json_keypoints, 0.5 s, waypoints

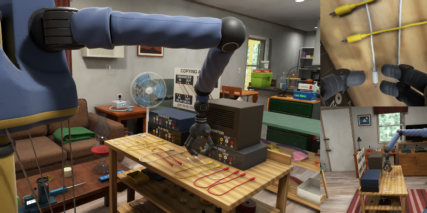R 725 -418 835, 2 1 -100, -80 60 -1, 23, tips 0 -24 159, 15 21 160, -15 21 160. Base. Camera -414 -1041 1319, 77 61 -18, 62 -78 3
{"arm": {"points": [723.4, -419.2, 954.8, 742.5, -431.2, 835.0, 708.1, -405.4, 834.7], "thumb": [0.0, -24.3, 159.0], "index": [15.2, 21.2, 160.1], "middle": [-15.2, 21.2, 160.1]}, "base": [0.0, 0.0, 0.000]}

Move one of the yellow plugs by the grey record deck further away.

{"arm": {"points": [712.7, -439.5, 975.1, 722.6, -455.3, 854.6, 699.8, -419.6, 855.5], "thumb": [0.0, -23.4, 159.0], "index": [15.2, 21.4, 160.2], "middle": [-15.2, 21.4, 160.2]}}
